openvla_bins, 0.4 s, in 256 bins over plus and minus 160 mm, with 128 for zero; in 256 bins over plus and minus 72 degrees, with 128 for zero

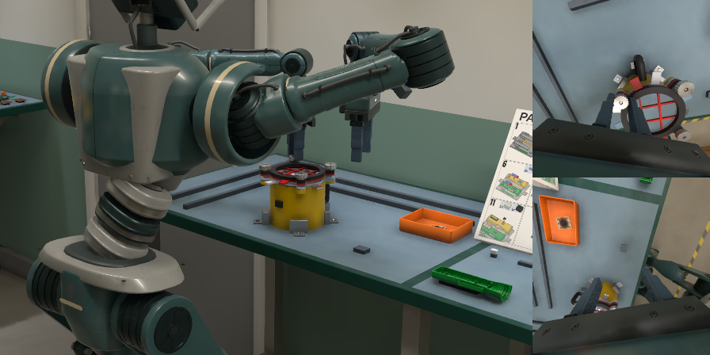R 191 -53 1789, -1 96 28, -32 27 -91, 70. L 67 -56 2043, -1 96 29, 38 27 -88, 24. Base. Camera 659, 1 -96 -28

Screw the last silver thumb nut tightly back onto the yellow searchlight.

128 128 128 128 128 128 162 128 128 128 128 128 128 79 128 128 128
